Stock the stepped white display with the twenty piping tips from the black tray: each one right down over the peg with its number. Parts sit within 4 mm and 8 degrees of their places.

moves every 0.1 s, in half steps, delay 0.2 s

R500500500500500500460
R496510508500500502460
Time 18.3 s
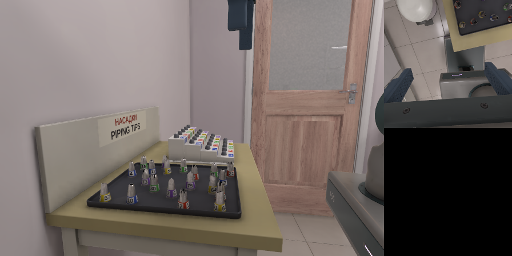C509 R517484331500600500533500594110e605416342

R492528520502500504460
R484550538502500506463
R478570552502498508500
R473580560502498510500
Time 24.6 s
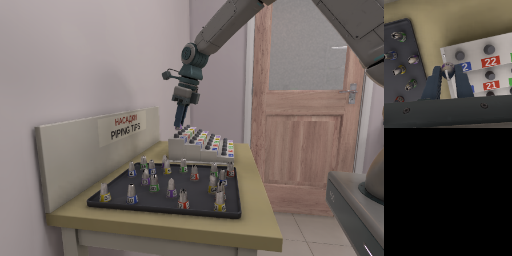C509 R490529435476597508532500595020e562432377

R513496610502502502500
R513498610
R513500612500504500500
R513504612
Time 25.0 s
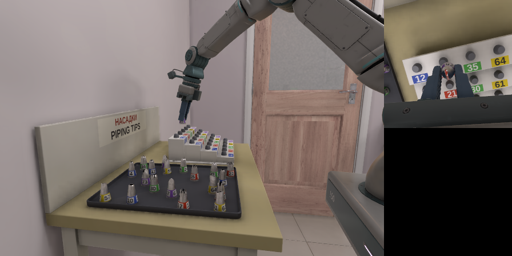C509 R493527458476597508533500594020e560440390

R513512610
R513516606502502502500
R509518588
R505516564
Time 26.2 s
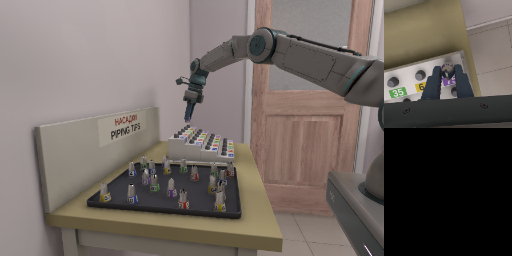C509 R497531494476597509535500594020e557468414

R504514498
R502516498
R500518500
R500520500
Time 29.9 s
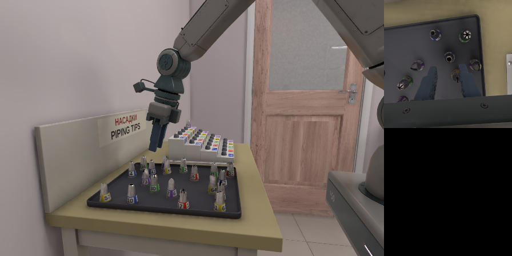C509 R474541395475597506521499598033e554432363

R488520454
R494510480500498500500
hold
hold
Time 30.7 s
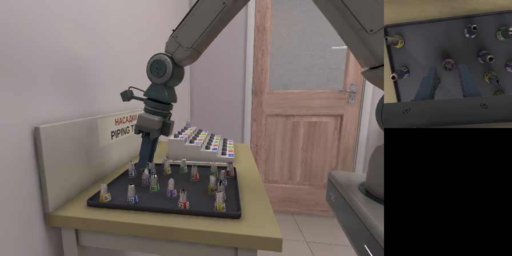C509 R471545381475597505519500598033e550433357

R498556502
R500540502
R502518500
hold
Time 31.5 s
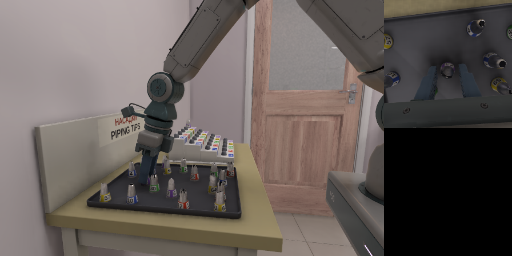C509 R470556381475597505519500598033e545437359

hold
hold
hold
hold
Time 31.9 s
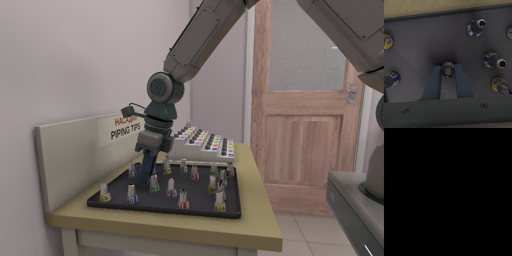C509 R470555381475597505519500598019e545437359

R500496500
R500476500
R502452506
R512432530
R523428560
R531436584
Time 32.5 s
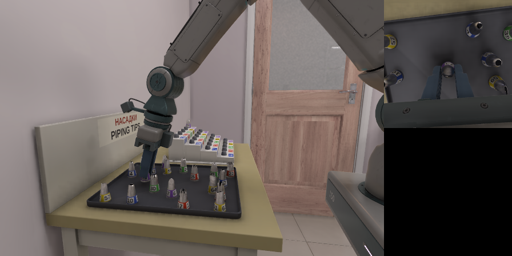C509 R470551382475597505519500598019e548435358

R535448596
R537458600
R537464602
R539470604
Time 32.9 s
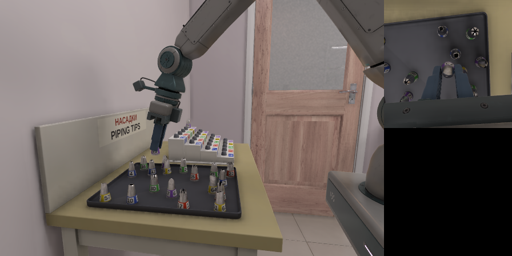C509 R475539394475597505519500598019e556431363

R539474606
R539478606
R539482606
R539486606
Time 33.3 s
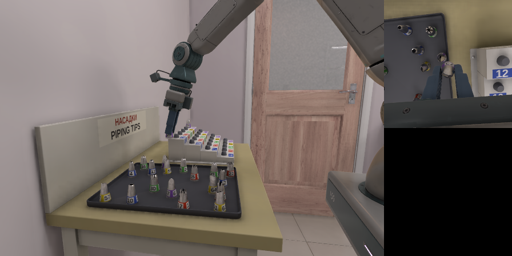C509 R484531418475597505519500598019e561430372

R539488608
R539492608
R541496608
R541500608
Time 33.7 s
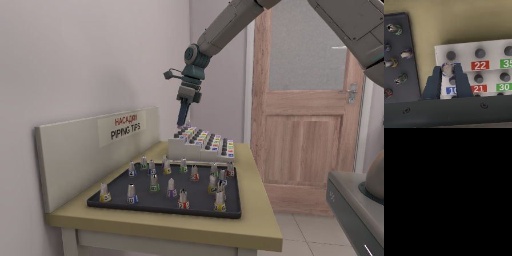C509 R492528440475597505519500598019e564433381

R539504608
R539510608500500502500
R539514606
R539522606
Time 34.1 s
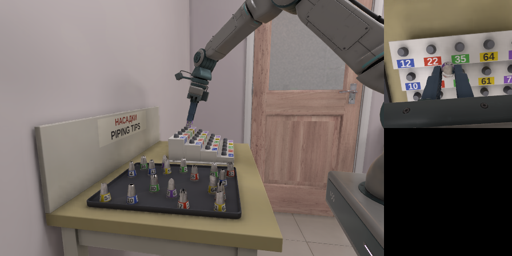C509 R501528462475597505519500598019e565440393

R537528600
R531528582
R524524558
R512514530
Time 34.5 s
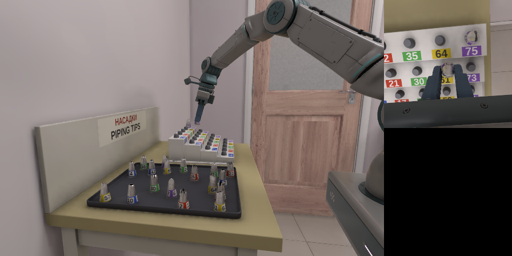C509 R509532483475597504519501598019e566452407

hold
hold
hold
hold
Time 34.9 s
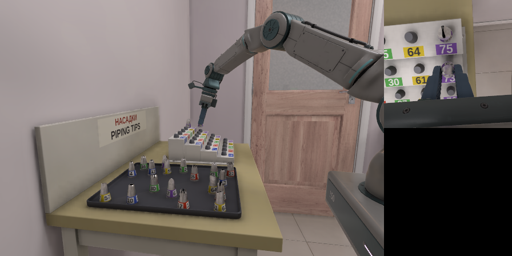C509 R512536491475597504519501598019e567458413

R500518500
R500534500
R500538500
R500526500
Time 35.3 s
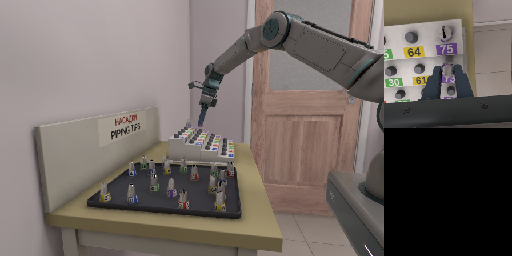C509 R512536491475597505519500598019e567458413

R500512500
hold
hold
R500500500
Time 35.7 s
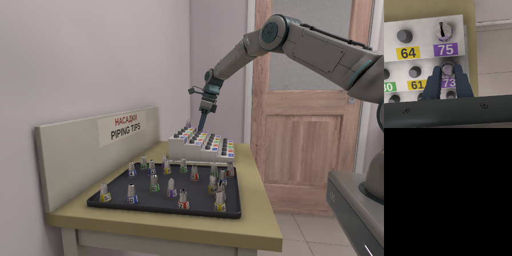C509 R512542491474597505519500598019e566460414

hold
hold
hold
R500500500500500500514
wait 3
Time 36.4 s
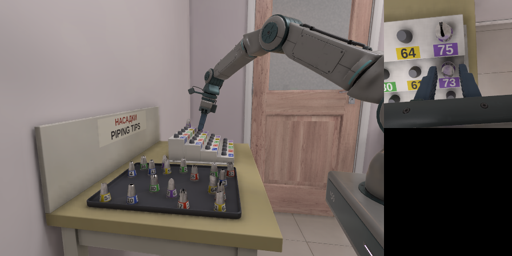C509 R512542491475597505519500598033e566460414

R500492500
R500472500
R498446492
R490426474
R480426450500498500500
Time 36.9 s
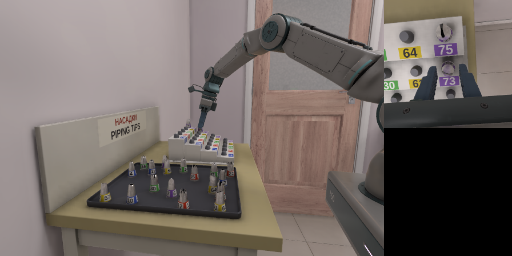C509 R512538491475597505519500598033e566459414

R469444424500494500500
R463470404500492500500
R457486396500492500500
R457496394500492500500
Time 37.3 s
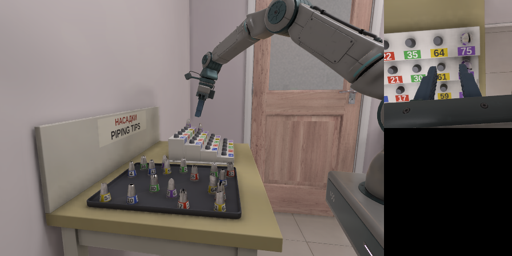C509 R507525480474597504516500599033e567450406

R459502396500492500500
R459510396500494498500
R459514396500494498500
R459522396498492500500
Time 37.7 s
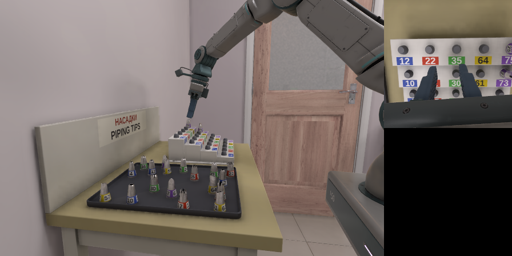C509 R499525458474596503511500599033e566439393

R461526398498492500500
R461532402500492500500
R459540402500492500500
R461546404500492500500
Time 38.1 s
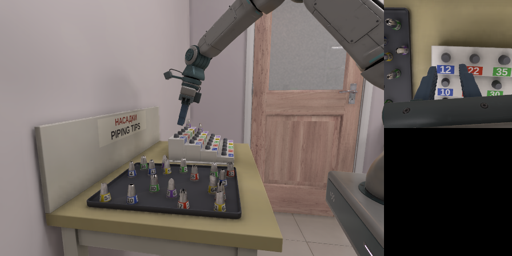C509 R490529437474597502506500600033e564434384

R465554410500494500500
R469556420500494500500
R477550438500494500500
R484534460
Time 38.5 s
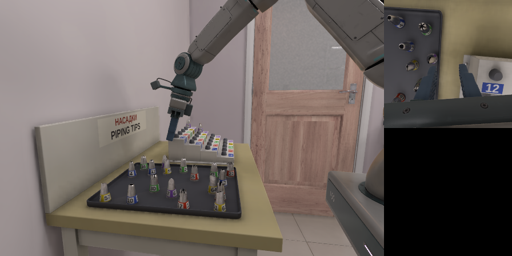C509 R482539418474597501501500600033e560434378

R494516482498498500500
hold
R500500502
hold
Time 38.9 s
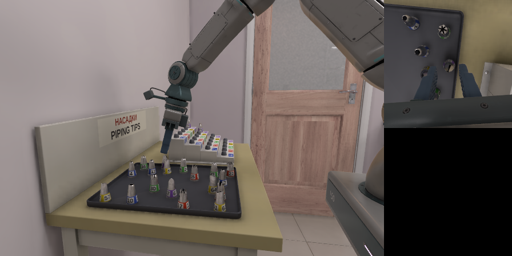C509 R480545411474597500498500600033e556436376

R500510500
R500534500
R500552502
R500550502
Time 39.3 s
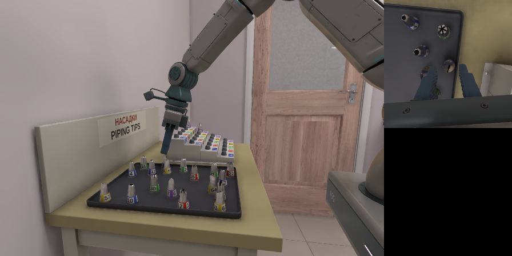C509 R480547411474597499498500600033e556436377

R500532500
R500516500
hold
R500500500
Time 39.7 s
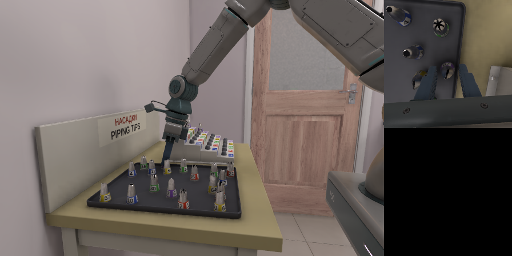C509 R479555411474597499499500600033e552440380

hold
R500498500502500500483
hold
R500500500500500500500
hold
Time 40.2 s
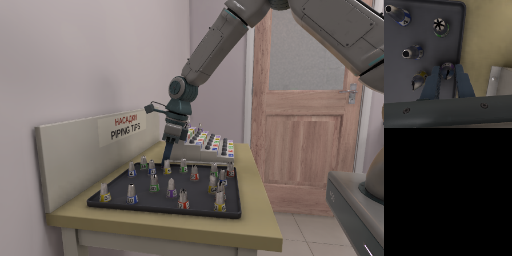C509 R479556411474597500498500600019e552440380

hold
hold
R500492500
R500470500
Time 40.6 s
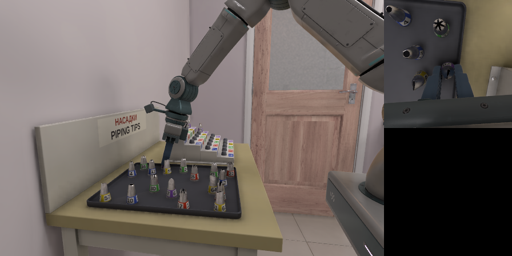C509 R479555411474597500498500600019e552440380

R506442508
R518420528
R532416552
R541426572500502500500
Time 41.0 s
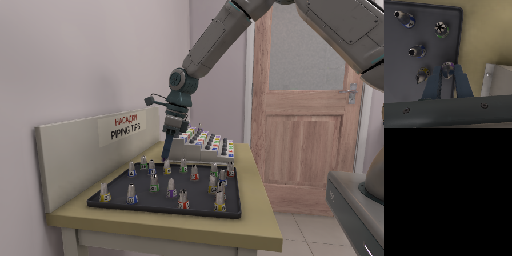C509 R480548412474597500498500600018e554437378

R549440582
R553454590500502500500
R555464594500502500500
R557472598
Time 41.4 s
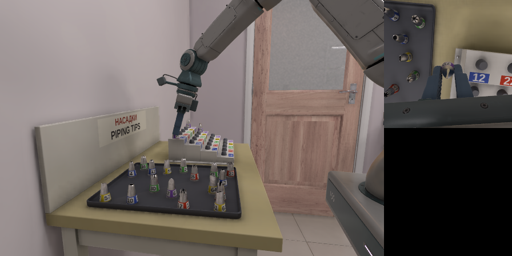C509 R489533427474597500500500600018e563433379

R559480599500504500500
R559488599
R559496599
R559504601500502500500
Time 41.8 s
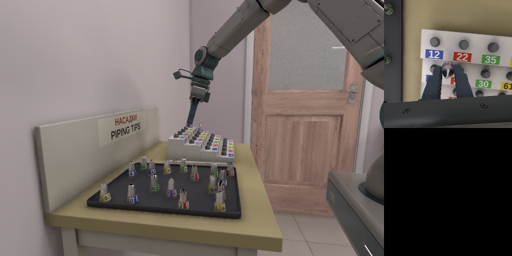C509 R501528447474597501502500600018e569434386

R559514601
R557522598500504500500
R555532594
R553544590
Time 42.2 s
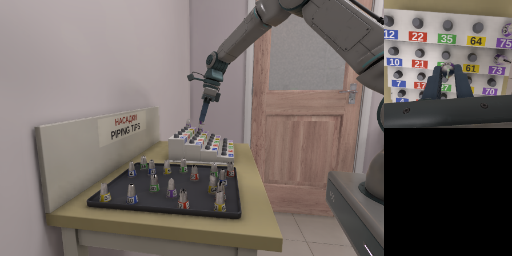C509 R513529467474597501503500600018e572439397

R549550582500502500500
R537546562
R524534540502502500500
R510516516
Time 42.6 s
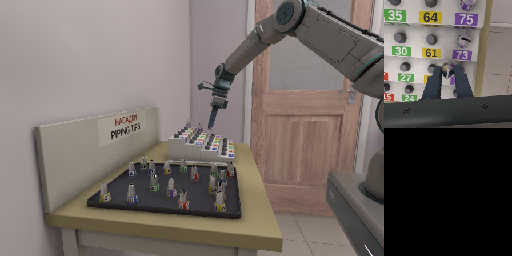C509 R523538485474597501504501600018e575449409

hold
hold
hold
hold
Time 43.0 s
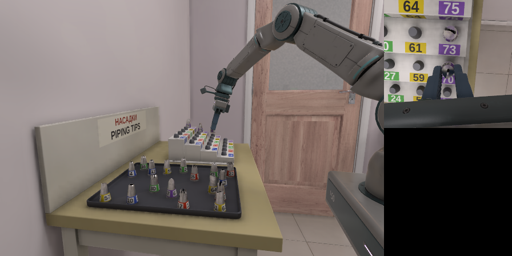C509 R526541488474597501505500600018e576453413

R498512502
R498524502
R500530500
R500524500
R502512500
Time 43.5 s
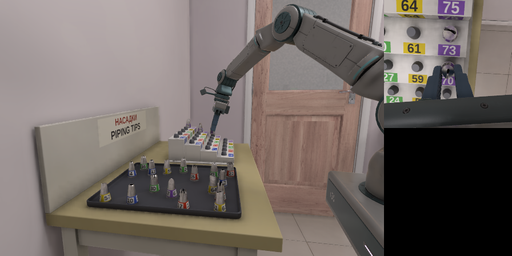C509 R525544489474597502505500600018e575454414

hold
hold
R500500502
hold
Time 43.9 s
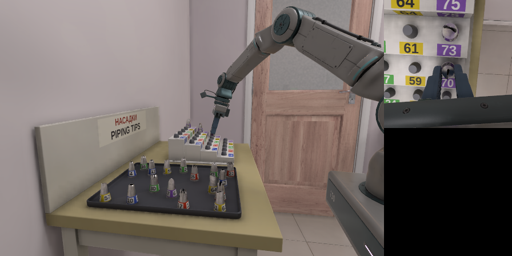C509 R526546489474597502505500600019e575455414

hold
R498500500
R498500500500500500514
hold
hold
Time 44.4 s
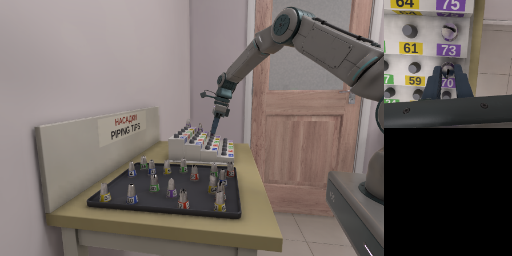C509 R526546489474597501505500600019e575455414

R500500500
hold
R500484500
R500462498
R496440484
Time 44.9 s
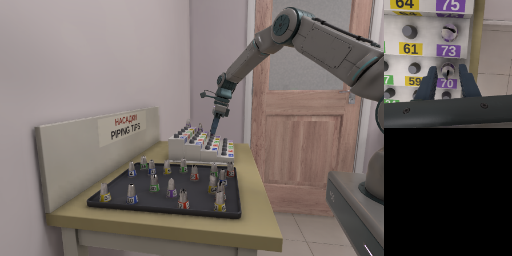C509 R525546489474597501505500600033e575455415

R490432466500502500500
R481446436
R473474408500504500500
R467496390
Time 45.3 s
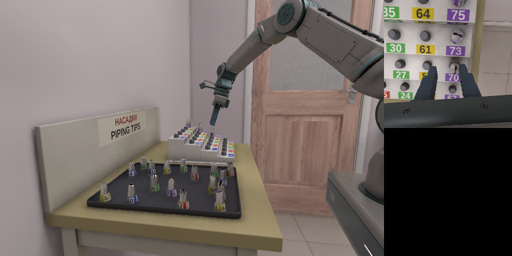C509 R524534484474597502506500600033e576449410

R467502386500504500500
R467504388
R467506388498504500500
R467506388
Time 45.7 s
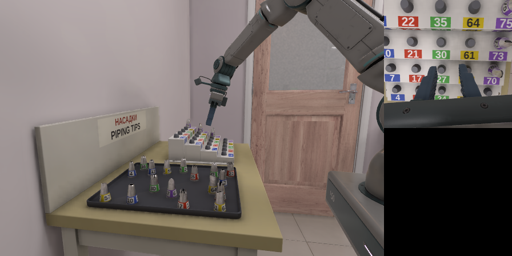C509 R518533463474596503508499600033e575437397

R467508388500504498500
R467508388
R467508388500504500500
R467508390498504500500
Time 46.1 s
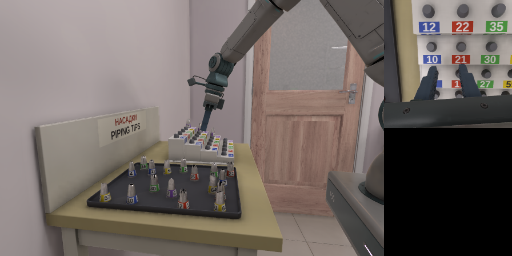C509 R511534440474597504511499599033e575430384

R467510388
R467512388498502500500
R467512388500504500500
R467512390
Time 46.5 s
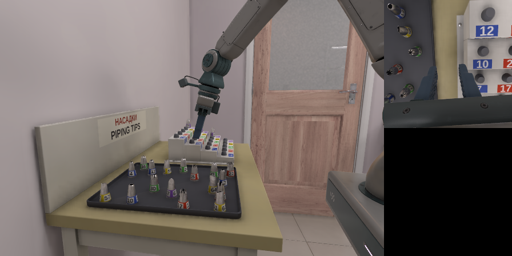C509 R504536417474597504513500599033e573426373

R467514390500504500500
R467516390
R467516390500504500500
R467518390
